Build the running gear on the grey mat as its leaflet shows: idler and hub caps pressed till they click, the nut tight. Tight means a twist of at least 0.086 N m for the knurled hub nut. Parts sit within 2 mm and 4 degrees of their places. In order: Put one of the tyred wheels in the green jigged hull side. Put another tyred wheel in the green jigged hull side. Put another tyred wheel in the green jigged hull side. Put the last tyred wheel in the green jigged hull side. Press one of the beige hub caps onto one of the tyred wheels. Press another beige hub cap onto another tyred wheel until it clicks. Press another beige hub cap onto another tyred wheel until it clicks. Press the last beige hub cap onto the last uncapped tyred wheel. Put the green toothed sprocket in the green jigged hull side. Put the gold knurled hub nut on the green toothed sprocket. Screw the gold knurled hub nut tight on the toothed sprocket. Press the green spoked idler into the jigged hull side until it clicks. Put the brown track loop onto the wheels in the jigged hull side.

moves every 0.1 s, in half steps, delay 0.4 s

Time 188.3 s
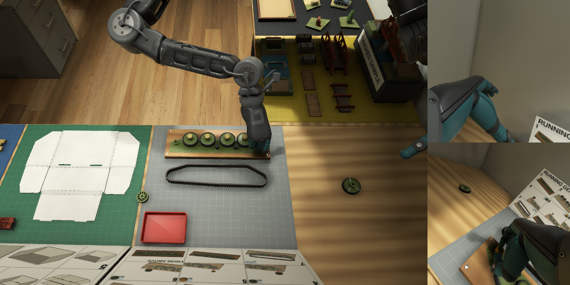C559 R525677358500600500522500403006t518532607i518561608m507544569r489542562e435625419 L579593293447563442436515575096t515512623i521394624m504394625r487393622e629622401

Rt493503500i505495500
Rt500506499i500494498
Rt505509498i495492497
Rt507509498i495492497
Rt506506498
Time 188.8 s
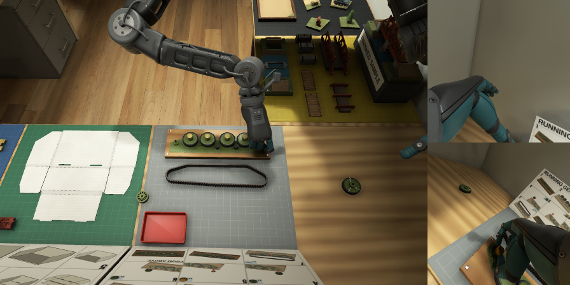C559 R525677358500600500522500403007t509531606i527562608m507545570r489542562e436625419 L579593293447563442436515575096t515512623i521394624m504394625r487393622e629622401

Rt506505497
Rt507506497i496495497
Rt507506497i495495497
Rt507506496i495495497
Rt507507496i495494497
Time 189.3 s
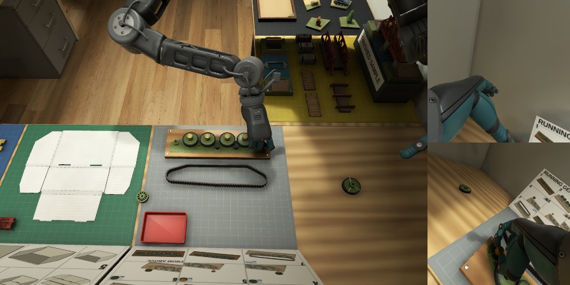C559 R525677358500600500522500403000t509536607i527557607m507545570r489542562e435625419 L579593293447563442436515575096t515512623i521394624m504394625r487393622e629622401

Rt507507496i497494497
Rt506507496
Rt505508496i500494497
Rt502499499i499503500
Rt502498499i499505500
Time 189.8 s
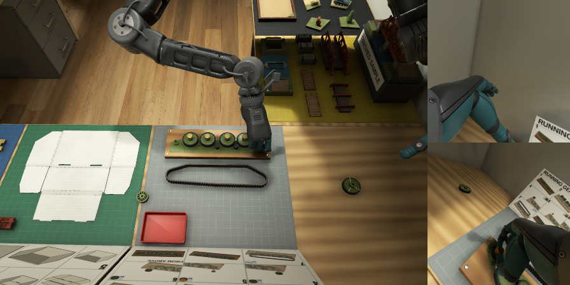C559 R525677358500600500522500403003t514534607i521559608m507545570r489542562e435625419 L578593293447563442436515575096t515512623i521394624m504394625r487393622e629622401

Rt501498499i500505500
Rt496499500i504502500
Rt491500500i508499500
Rt488502500i510496500
Rt491503500i507495500
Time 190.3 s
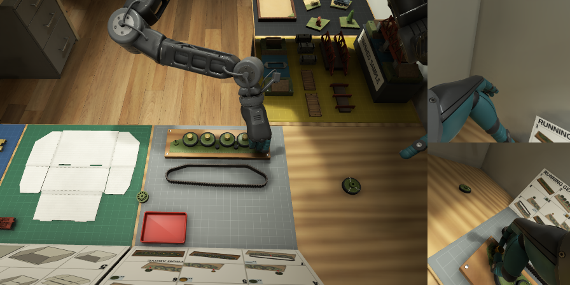C559 R525677358500600500522500403007t519532607i518562608m507545570r489542562e435625419 L579593293447563442436515575096t515512623i521394624m504394625r487393622e629622401

Rt497505500i502494499
Rt504508499i497493498
Rt506509498i494492497
Rt507506498
hold
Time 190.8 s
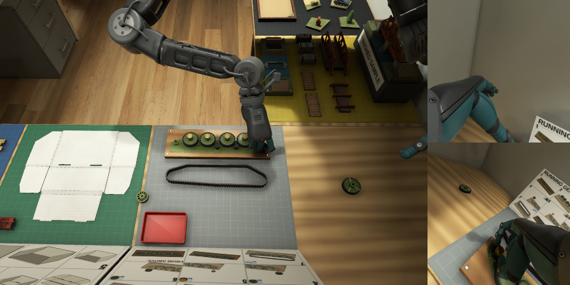C559 R525677358500600500522500403005t507532606i529561608m507545570r489542562e436625419 L579593293447563442436515575096t515512623i521394624m504394625r487393622e629622401

Rt506505497i497495497
Rt507506497
Rt507506496i496495497
Rt507506496
Rt508507496i497495497
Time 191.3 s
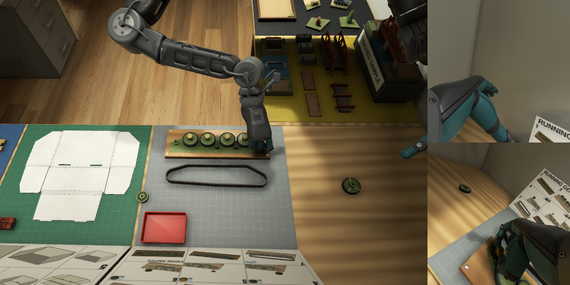C559 R525677358500600500522500403000t510535607i525557608m507545570r489542562e435625419 L579593293447563442436515575096t515512623i521394624m504394625r487393622e629622401

Ri498494497
Rt506508496
Rt502499499i499501500
Rt502498499i499504500
Rt501498499i499505500
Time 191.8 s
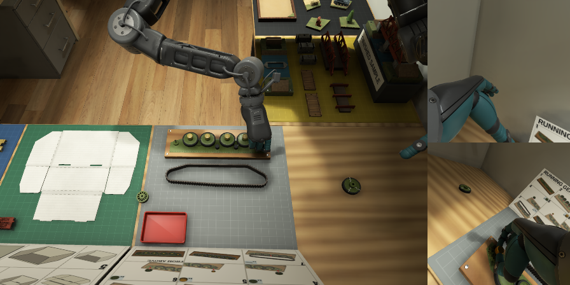C559 R525677358500600500522500403003t515533607i520559608m507545570r489542562e435625419 L578593293447563442436515575096t515512623i521394624m504394625r487393622e629622401

Rt498499499i502503499
Rt493500500i507501500
Rt489501500i510498500
Rt489502500i509496500
Rt495504499i504495499
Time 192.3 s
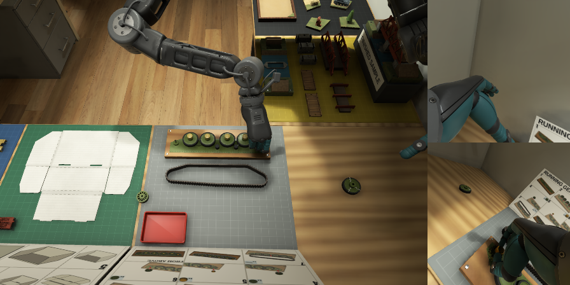C559 R525677358500600500522500403008t519531607i518563608m507545570r489542562e435625419 L579593293447563442436515575096t515512623i521394624m504394625r487393622e629622401

Rt501507499i498493498
Rt506509498i495491497
Rt507507499
Ri496494498
Rt506506497
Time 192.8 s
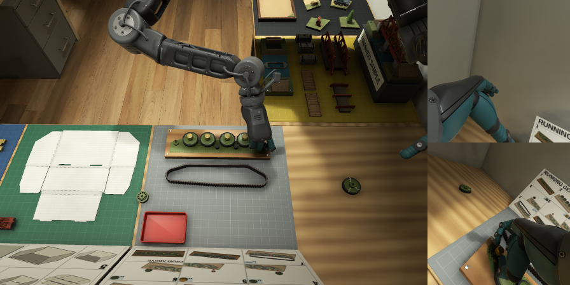C559 R525677358500600500522500403005t506532606i529560608m507545570r489542562e436625419 L579593293447563442436515575096t515512623i521394624m504394625r487393622e629622401

Rt506506497i496495497
Rt507506496i496495496
Rt508507496
R500502500i496494497
Rt507508496
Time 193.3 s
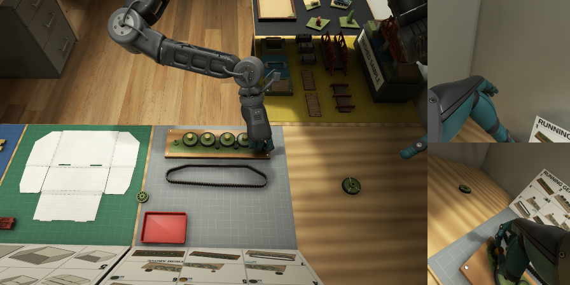C559 R525677358500600500522500403001t510535607i526557608m507545570r489542562e435625419 L579593293447563442436515575096t515512623i521394624m504394625r487393622e629622401

Ri498493497
Rt502500499i498500500
Rt502499499i499503500
Rt502498499i499505500
Rt500498499i501504500
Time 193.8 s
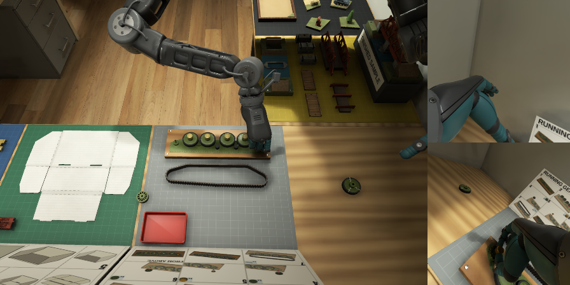C559 R525677358500600500522500403004t516533607i520560608m507545570r489542562e435625419 L579593293447563442436515575096t515512623i521394624m504394625r487393622e629622401

Rt495499500i505502500
Rt490501500i509498500
Rt488502500i510496500
Rt492503500i506495500
Rt499505499i501494498
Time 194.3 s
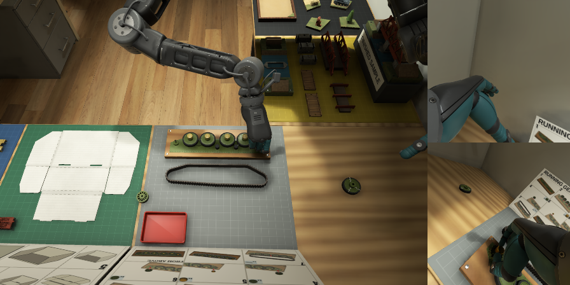C559 R525677358500600500522500403009t519530606i518564608m507545570r489542562e435625419 L579593293447563442436515575096t515512623i521394624m504394625r487393622e629622401

Rt505508498i496492497
Rt506510498i494491497
Rt506506498i496494498
hold
Rt507505497i497496497
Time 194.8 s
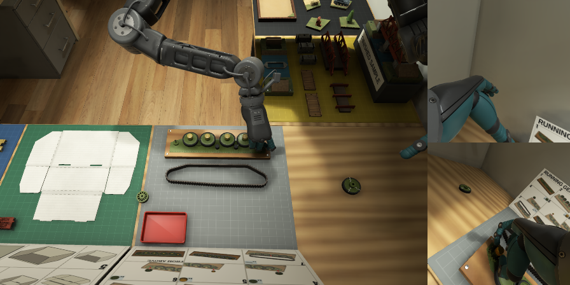C559 R525677358500600500522500403003t506533606i529559608m507545570r489542562e436625419 L579593293447563442436515575096t515512623i521394624m504394625r487393622e629622401

Rt507506497i496496497
Rt507506497i495496497
Rt507506496
Rt507507496i496495497
Rt507507496
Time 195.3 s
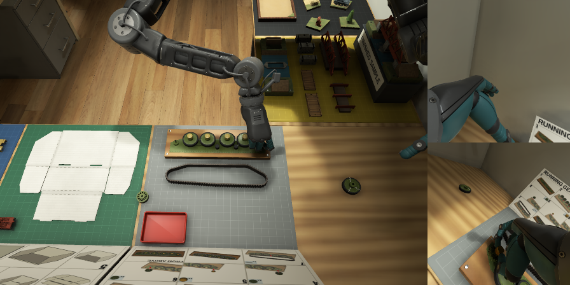C559 R525677358500600500522500403000t510535607i526556607m507545570r489542562e435625419 L579593293447563442436515575096t515512623i521394624m504394625r487393622e629622401

hold
Rt502499499i499502500
Rt502498499i500505500
Rt501497499i499505500
Rt497499500i503503500
